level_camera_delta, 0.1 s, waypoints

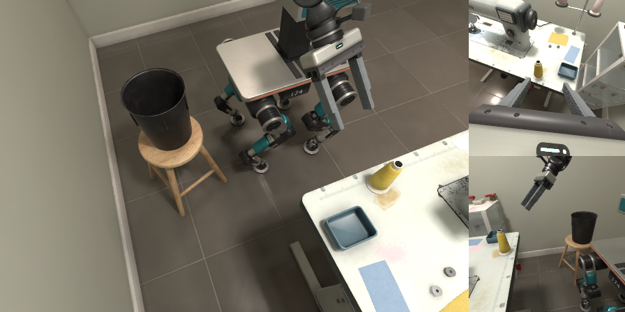R 249 480 376, 42 70 -57, -82 1 -58, 85. Camera 1435, -3 87 49, 100 3 0

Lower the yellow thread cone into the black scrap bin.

R545509476511510508494
